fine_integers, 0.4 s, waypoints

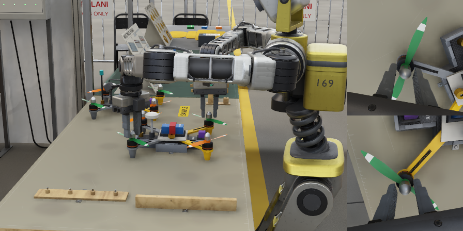R 302 -188 81, 0 0 -100, 96 29 0, 29. L 491 77 82, 0 0 -100, -51 -86 0, 29. Base. Camera -35 1641 619, 23 -93 -28, -97 -25 0
30152,-18753,8118,18632,25239,15,2931,49081,7655,8206,30265,-8311,-26,2866,0,0,0

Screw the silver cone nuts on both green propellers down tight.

30135,-18776,8110,4630,31057,-23,2931,49050,7631,8226,30622,6851,-14,2866,52,9,6
